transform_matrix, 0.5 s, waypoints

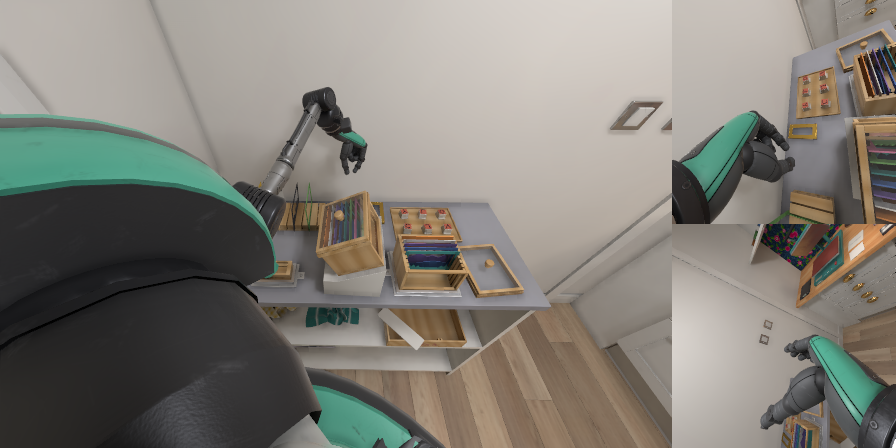R 418 -383 556, 52 86 3, 82 -48 -32, 96, tips 15 -12 123, 21 106 124, 4 106 125, -13 107 122, -28 104 102. L 539 474 241, -12 -3 -99, -95 29 11, 3, tips 15 -34 124, 16 -60 125, 6 -44 74, -10 -40 66, -22 -39 59. Base. Head 45 46. Camera 57 57 669, 49 49 -72, 71 -71 0
right matrix: 0.256 0.817 0.516 0.418 -0.188 -0.482 0.856 -0.383 0.948 -0.316 0.030 0.556; gripper: 0.096; thumb: 0.015 -0.012 0.123; index: 0.021 0.106 0.124; middle: 0.004 0.106 0.125; ring: -0.013 0.107 0.122; little: -0.028 0.104 0.102
left matrix: -0.283 -0.952 -0.118 0.539 -0.957 0.288 -0.026 0.474 0.059 0.105 -0.993 0.241; gripper: 0.003; thumb: 0.015 -0.034 0.124; index: 0.016 -0.060 0.125; middle: 0.006 -0.044 0.074; ring: -0.010 -0.040 0.066; little: -0.022 -0.039 0.059
base: 0.000 0.000 0.000
head: 0.786 0.809

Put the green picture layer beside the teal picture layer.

right matrix: 0.256 0.817 0.517 0.417 -0.188 -0.482 0.856 -0.383 0.948 -0.316 0.031 0.556
left matrix: -0.599 -0.761 0.249 0.476 -0.752 0.641 0.151 0.566 -0.275 -0.097 -0.957 0.189; gripper: 0.004; thumb: 0.015 -0.033 0.124; index: 0.015 -0.061 0.125; ring: -0.010 -0.040 0.065; little: -0.021 -0.039 0.059
head: 0.785 0.808
